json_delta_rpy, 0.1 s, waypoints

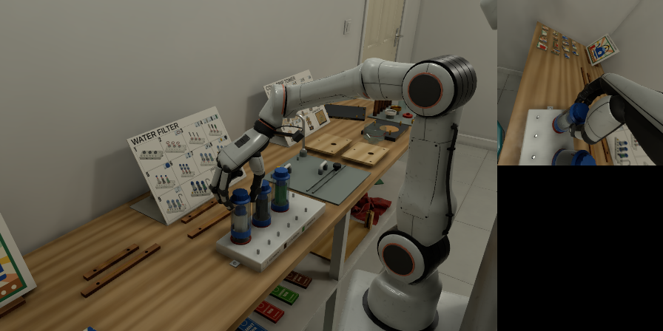R 506 -80 949, 0 0 -100, 70 71 0, 48, tips 20 32 176, 34 102 178, 8 101 177, -14 61 79, -31 59 72. Base. Camera 121 780 1517, 35 -83 -44, -92 -39 0

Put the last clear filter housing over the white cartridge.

{"arm": {"position": {"x": 0.0, "y": 0.0, "z": -8.0}, "grip": 0.24, "thumb": {"thumb_x": 2.0, "thumb_y": 27.0, "thumb_z": -6.9}, "index": {"index_x": -1.1, "index_y": -14.2, "index_z": -3.0}, "middle": {"middle_x": -0.2, "middle_y": -12.2, "middle_z": -3.9}, "ring": {"ring_x": -0.4, "ring_y": -0.3, "ring_z": 0.2}, "little": {"little_x": 0.6, "little_y": 0.0, "little_z": 0.1}}, "base": {"forward": 0.2, "left": 0.6, "turn_left": 0.0}}
